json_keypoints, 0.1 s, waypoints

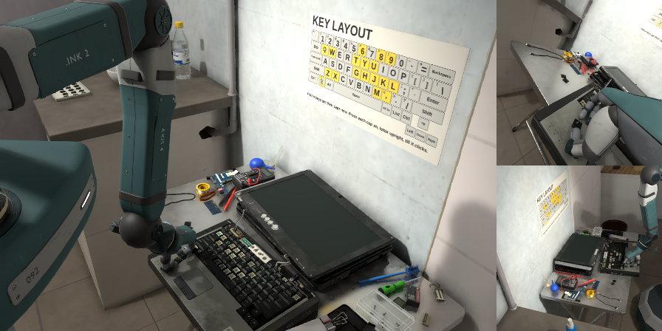R 191 371 24, -11 8 -99, 54 84 1, 11, tips 17 28 106, 18 65 108, 6 43 75. Base. Camera 387 -313 695, -4 86 -51, 100 5 0
{"arm": {"points": [204.3, 361.0, 142.4, 182.5, 357.7, 23.4, 199.3, 383.6, 23.6], "thumb": [17.3, 28.3, 106.1], "index": [18.0, 64.8, 108.0], "middle": [6.4, 43.4, 74.8]}, "base": [0.0, 0.0, 0.000]}

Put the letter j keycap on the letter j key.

{"arm": {"points": [203.9, 360.6, 141.9, 183.7, 359.9, 22.9, 197.4, 380.9, 23.2], "thumb": [17.3, 31.3, 106.1], "index": [18.1, 58.6, 108.0], "middle": [6.4, 43.3, 74.2]}}
